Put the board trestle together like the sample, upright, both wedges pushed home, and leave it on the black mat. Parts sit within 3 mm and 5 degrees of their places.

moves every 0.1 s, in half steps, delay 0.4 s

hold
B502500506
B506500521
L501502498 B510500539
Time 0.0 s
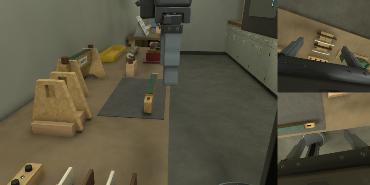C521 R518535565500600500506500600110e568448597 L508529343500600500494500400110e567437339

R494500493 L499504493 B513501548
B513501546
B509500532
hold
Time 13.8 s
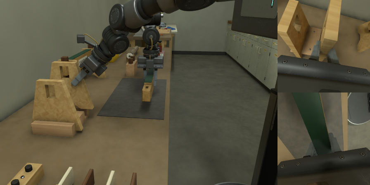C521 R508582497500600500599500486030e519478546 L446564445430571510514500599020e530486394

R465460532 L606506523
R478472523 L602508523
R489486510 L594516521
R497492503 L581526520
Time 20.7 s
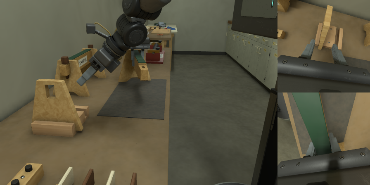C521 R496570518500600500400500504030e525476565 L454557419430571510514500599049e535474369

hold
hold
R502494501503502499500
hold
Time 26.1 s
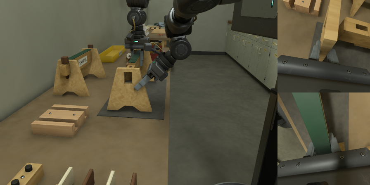C521 R496570518500600501401500514030e525475565 L495575455430571511514499599020e531492394

L502492514497500501500
L504492520
L505494522
L506496529
L506498538
L510498551
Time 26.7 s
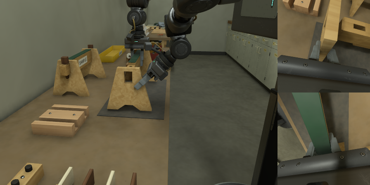C521 R496570518500600501401500514030e525475565 L495575457430571510514500599020e530492398

L511498556
L510498551
L507498541
L505498527
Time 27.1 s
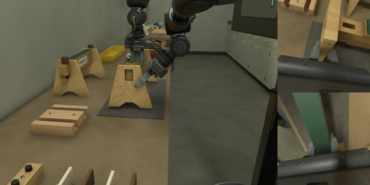C521 R496570518500600501401500514030e525475565 L496575464430571510514500599020e531493405

L505498518
hold
hold
hold
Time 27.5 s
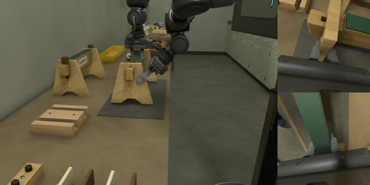C521 R496570518500600501401500514030e525475565 L497575474430571510514500599020e532495414

R503502499 L504504502
R502510496 L502510501
R502514496 L502514501
R501514498500500500500 L502512501
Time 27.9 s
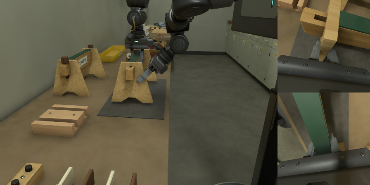C521 R496570518500600501401500514030e525475565 L497575475430571510514500599020e532495415

L504508502
hold
hold
R500494500 L500498500
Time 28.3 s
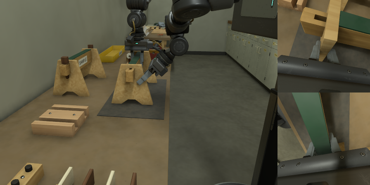C521 R496573518500600501401500514030e525477565 L497578475430571510514500599020e532497415

hold
hold
hold
R503500499500500500520 L503500499500500500520
hold
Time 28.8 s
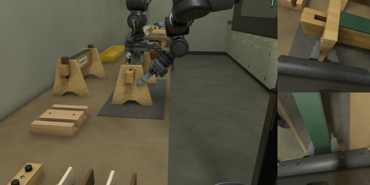C521 R496573518500600501401500514030e525477565 L497578475430571510514500599020e532497415

hold
hold
R500500500
R500492500 L504490500
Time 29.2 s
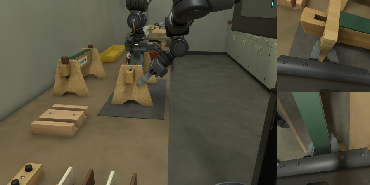C521 R496573518500600501401500514037e525478565 L497578475430571510514500599031e532497415

R501480498499500502500 L512478499
R503454499 L523456498
R502428501e508438506 L532438493e494442517
R500412515e516422512 L531432470e494404513
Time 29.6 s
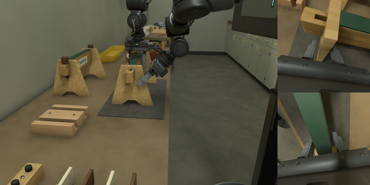C521 R496572518500600501401500514050e525477565 L498577475430571510514500599040e532497415

R498412539e524432529 L522442438e496396489
R494440570e532460550 L510460408e494424446
R487472595e537484563 L500474392
R484498610e537500563 L492482388
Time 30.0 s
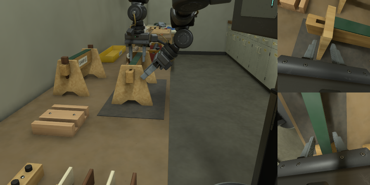C521 R496560519499600500401499515050e526467567 L503567473430571511514499599040e531486417

R484500611 L490484388
R485502612 L493484391
R487502609 L496484403
R488508611 L497488426
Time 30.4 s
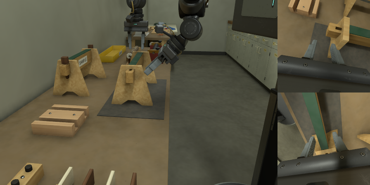C521 R494552537500600500401500515050e534462578 L504560453430571510514499599040e530475401

R487518609 L498494453
R486532606e519516526 L498498477
R484544605500500500503e511522518
R486548597e504526511
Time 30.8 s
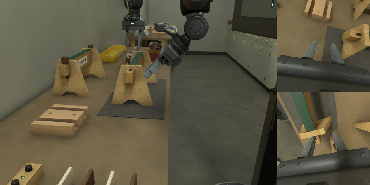C521 R491553559500600500401500514050e541464589 L503557433430571510514500599040e533473377

R489546585502498501500e504532511
R491534562e501534507
R495522540
R498512519
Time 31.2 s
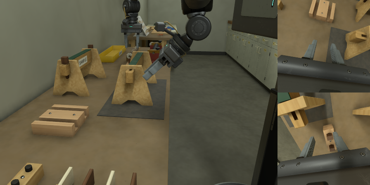C521 R488561580500600499401501514053e544468593 L502557430430571510514500599040e534473373

hold
R500500500
hold
hold
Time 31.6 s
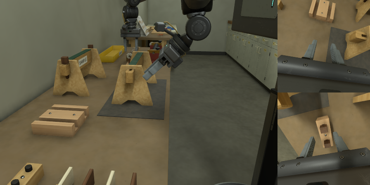C521 R487566590500600500401500513053e544473595 L502557430430571510514500599040e534473373

hold
hold
R498500499
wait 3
R501508498500500500497 L500500500
R501520498500500500494
